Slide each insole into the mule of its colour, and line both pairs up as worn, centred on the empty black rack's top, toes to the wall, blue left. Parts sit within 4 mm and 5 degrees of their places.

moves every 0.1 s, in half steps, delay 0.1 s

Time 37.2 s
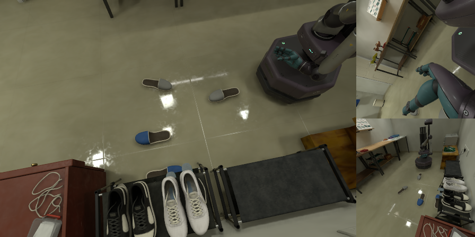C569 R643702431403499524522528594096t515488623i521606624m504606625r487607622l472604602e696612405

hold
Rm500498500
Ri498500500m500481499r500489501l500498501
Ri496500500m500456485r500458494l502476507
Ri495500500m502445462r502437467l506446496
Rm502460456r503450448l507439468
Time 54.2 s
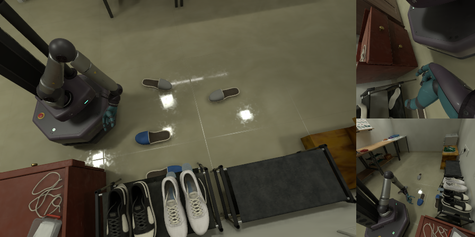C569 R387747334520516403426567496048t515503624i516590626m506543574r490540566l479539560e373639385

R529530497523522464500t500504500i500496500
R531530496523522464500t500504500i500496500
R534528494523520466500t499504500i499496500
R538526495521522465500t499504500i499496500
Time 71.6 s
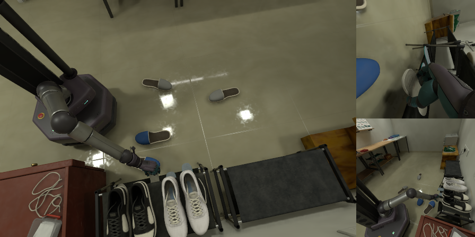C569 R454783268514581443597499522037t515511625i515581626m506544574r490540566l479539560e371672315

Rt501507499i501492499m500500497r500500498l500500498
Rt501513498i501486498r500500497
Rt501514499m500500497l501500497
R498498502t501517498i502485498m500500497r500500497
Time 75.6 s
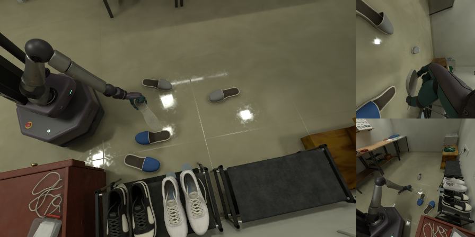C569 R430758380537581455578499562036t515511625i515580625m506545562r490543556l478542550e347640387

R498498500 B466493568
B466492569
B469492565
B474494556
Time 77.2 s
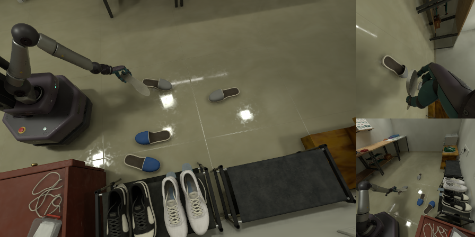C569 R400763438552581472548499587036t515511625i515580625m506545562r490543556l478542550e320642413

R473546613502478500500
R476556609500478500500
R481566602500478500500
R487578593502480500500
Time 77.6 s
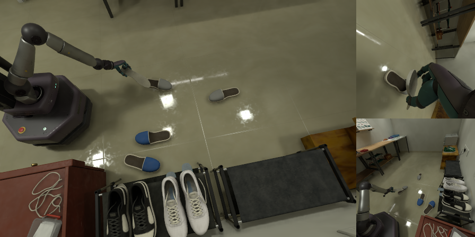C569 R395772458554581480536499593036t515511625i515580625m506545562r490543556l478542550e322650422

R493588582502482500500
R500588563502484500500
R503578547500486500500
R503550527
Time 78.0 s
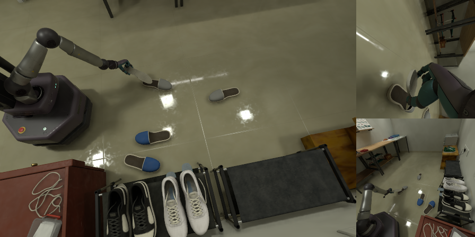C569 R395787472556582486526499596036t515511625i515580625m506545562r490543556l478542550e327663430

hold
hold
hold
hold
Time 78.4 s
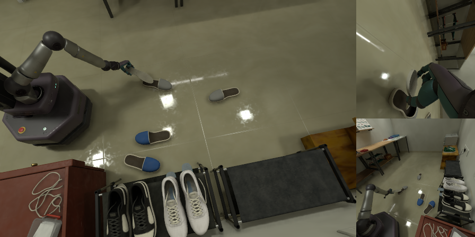C569 R395792474556582487524499597036t515511625i515580625m506545562r490543556l478542550e329669431

hold
hold
R500498498
hold
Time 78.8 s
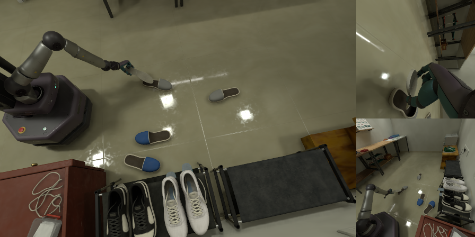C569 R395792474556582487524499597036t515511625i515580625m506545562r490543556l478542550e329669431

hold
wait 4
R512524488502500500500
R524552480
R533574476
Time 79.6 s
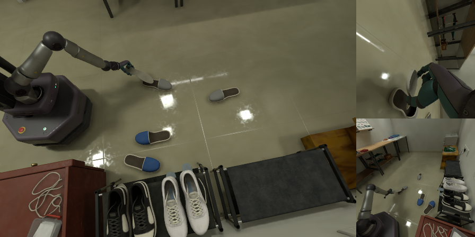C569 R395793474556582487524499597036t515511625i515580625m506545562r490543556l478542550e330670431

R535576484
R550576485
R564574483
R581560480
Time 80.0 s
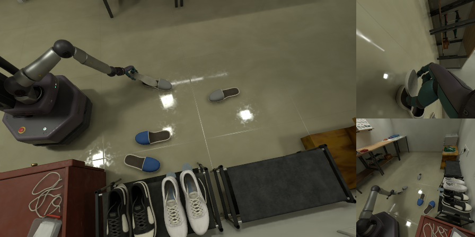C569 R402806471556582487524499597036t515511625i515580625m506545562r490543556l478542550e337683428

R590544478
R590530478
R583524479
R573518481
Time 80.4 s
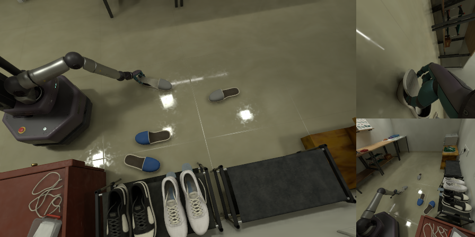C569 R416815467556582487524499597036t515511625i515580625m506545562r490543556l478542550e344697419

R562512483t500512499i500488499
R541506487t500504500i500496500
Rt500499500i500501500
Rt501497500i501503500
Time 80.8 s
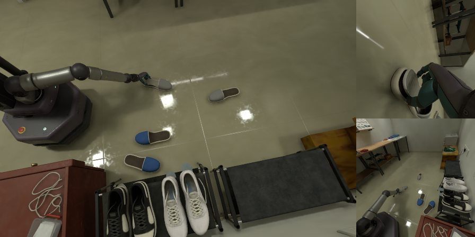C569 R427818464556582487524499597037t515511625i515581625m506545562r490543556l478542550e348708409

Rt501495500i500505500
Rt502494500i500507500m500499505r500500503l501498504
Rt502494500i500505500m500498507r500499504l500499503
Rt501498500i500502500m500499508r500498507l501498505
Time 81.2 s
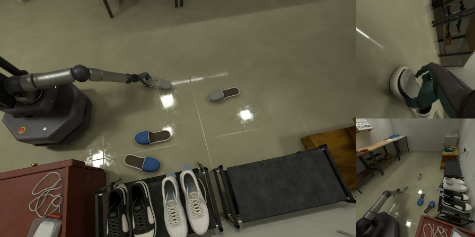C569 R428819464556582487524499597044t515506625i515586626m506545564r490542556l478541551e348709408

R500494500m500500506r500500504l500499503
R498478500m500500504r500500504
R494456501m500500503l500500502
R482424507t500501500r500500502
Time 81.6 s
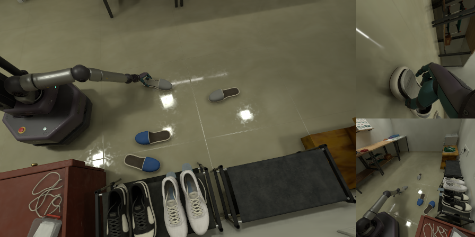C569 R428818464556582487524499597047t515504624i515589626m506543572r490541563l478540556e348708407

R468402508r500500502l501500502
R451392513l501500502
R443398512r500499501
R453430510
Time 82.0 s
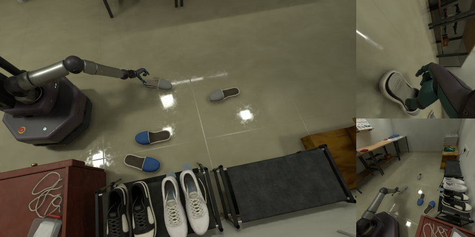C569 R423803465556582488524498597046t515505624i515588626m506543574r490541565l479539558e346690412

hold
hold
R498496500
hold
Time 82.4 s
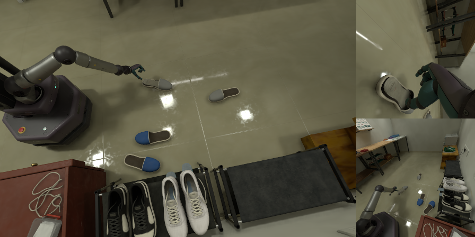C569 R418795466556582488524498597046t515505624i515588626m506543574r490540566l479539559e342680416

hold
hold
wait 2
R497538495498496498500t500488500i500512500
R493580493498494498500
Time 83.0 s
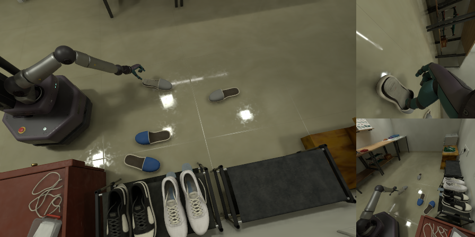C569 R418795466556582488524498597047t515505625i515589626m506543574r490540566l479539559e342679416

R500612490i500509499
R509610494500498498500
R515590495
R513564496
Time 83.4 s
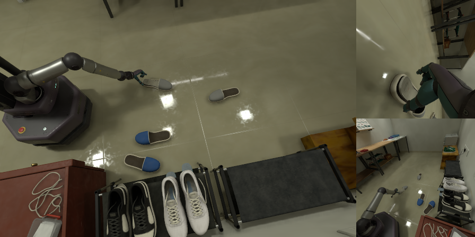C569 R418812465557581488521499598063t515493624i515599626m506543574r490540566l479539559e344693417

R509534498
hold
hold
hold
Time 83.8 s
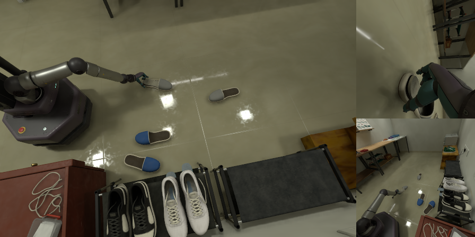C569 R419819465557581488521499598063t515493624i515599626m506543574r490540566l479539559e345702416

Rt500506500i500497500
Rt500512500i500491500
hold
Rt500510499
Rt500504500i500494499
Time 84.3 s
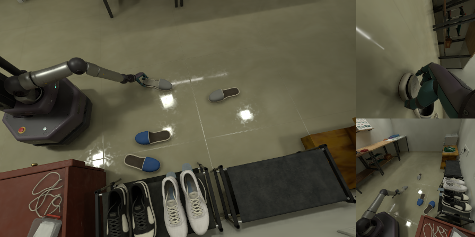C569 R420819465557581488521499598049t515503625i515590627m506543574r490540566l479539559e345702416

Rt500501500i500502500
Rt500507500i500495500m500500498r500500498l500500499
Rm500500497r500500497l500500497
Rt500506500m500500497
Rt500502500i500497500m500500497r500500497l501501498
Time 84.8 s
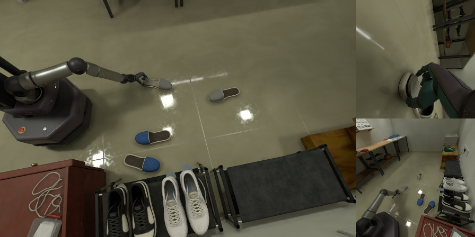C569 R420819465557581488521499598040t515510624i515586626m506543572r490540564l478539558e345702416

R500496500t500499500i500499500m500500497l501501498
R500480500t500498500i500501500r500501498
R502456498t501497500m500500499r500501500l500499500
R515424497t501495500i500504499m500500506r500500502l500500502
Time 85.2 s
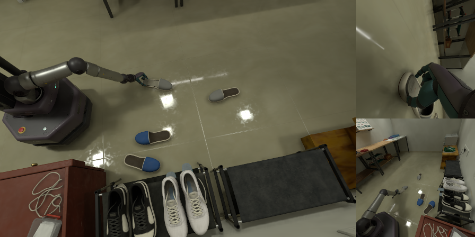C569 R419818465557581488521499598039t514510624i515584626m506544569r490541561l479540555e345701416

R525402495m500500506l500500502
R517408497i500502500r500500502l500500502
R506440499t500499500r500500502l500500502
Rr500500502
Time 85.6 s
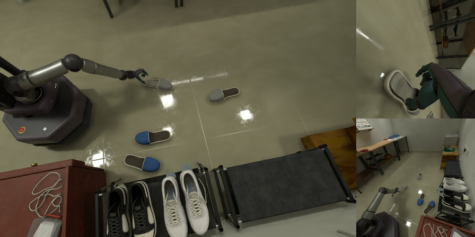C569 R423804464558581488521499598045t515506624i515588625m506543574r490541563l478540557e346690413

Rr500500502l500500501
hold
hold
Rl501499501
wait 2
R455514514t500508500i500492500
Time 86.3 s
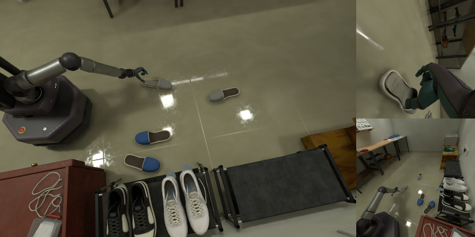C569 R422801464557581488521499598045t515505624i515588626m506543574r490541566l479539560e345688412

R416530523t500512500i500489500
R410556524500502498500t500512500i500489500
R441572511t500510500i500488500
R471578503t500509500i500487500
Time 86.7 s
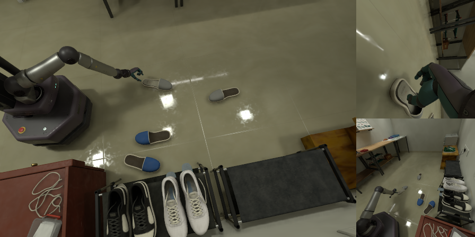C569 R411807468558581489522498598028t515517624i515576626m506543574r490541566l479539560e341686422

R490564500t500508500i501487500
R506538499t500509500i500494500
R517516497t500507500i500496500
R525502495t500503499i500494498m500500499r500500499l500500499
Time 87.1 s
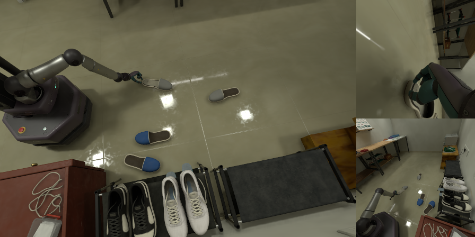C569 R409818468558581488522499597011t515527624i515564626m506543574r490541566l479539560e340696427

R526500493t500503500i500497500m499500500r500499500l501500500
R520498493t500501500i500497500l501500500
R511496498t500503499i500497499m500500499r500500499l500500499
R500482500t500500499i500500499r500500499l500500499
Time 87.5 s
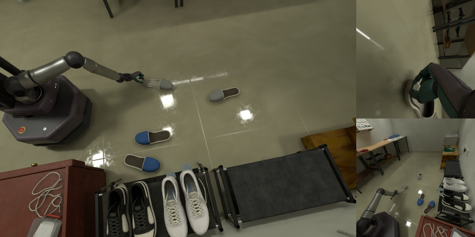C569 R413818467558581488522499597006t516531624i516560625m506543574r490540566l479539559e342698424

R498460502t500497500i500505500m501500500r500501500l499500500
R508428499t499483501i499521501m500500501r500500501l500500501
R523404496t499493501i499510501
R538392491t500486500i500516500
